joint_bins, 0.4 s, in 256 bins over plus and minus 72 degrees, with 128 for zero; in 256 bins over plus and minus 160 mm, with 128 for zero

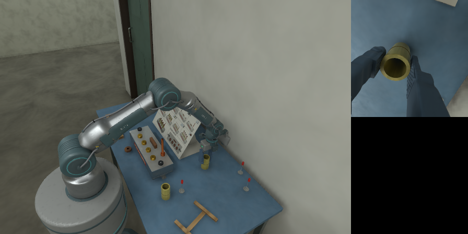R joints 1 59 80 0 41 91, 680 -9 63, 0 0 -100, 100 -3 0, 43. Torso joints 271. Base. Camera 87 -681 1009, 38 70 -60, 88 -47 1

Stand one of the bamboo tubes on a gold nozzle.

128 128 128 128 128 128 94 128 128 128 128
